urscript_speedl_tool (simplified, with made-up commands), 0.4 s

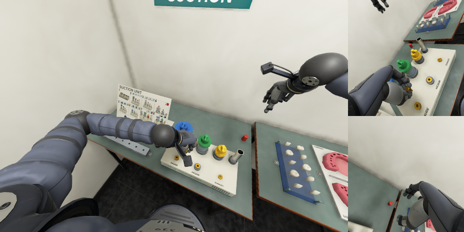R 390 321 365, 0 100 0, 51 0 86, 52, tips 15 13 124, 24 80 126, 7 80 125, -10 40 66, -21 39 60. L 58 498 252, 0 100 0, -81 0 -59, 6, tips 15 -35 124, 24 -55 125, 6 -56 126, -10 -43 56, -22 -41 51. Base. Camera 1472, 0 73 68, 100 0 0

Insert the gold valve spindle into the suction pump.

right: speedl(in_tool([0.000, 0.000, 0.000, 0.00, 0.00, 0.00]), a=5)
right: rq_move(117)
right: set_thumb([0.000, 0.000, 0.000])
right: set_index([0.000, 0.000, 0.000])
right: set_middle([0.000, 0.000, 0.000])
right: set_ring([0.000, 0.000, 0.000])
right: set_little([0.000, 0.000, 0.000])
left: speedl(in_tool([0.110, -0.068, 0.075, 0.00, 0.00, 0.00]), a=5)
left: rq_move(255)
left: set_thumb([0.000, 0.000, 0.000])
left: set_index([0.000, 0.000, 0.000])
left: set_middle([0.000, 0.000, 0.000])
left: set_ring([0.000, 0.000, 0.000])
left: set_little([0.000, 0.000, 0.000])
set_base([0.000, 0.000, 0.000])
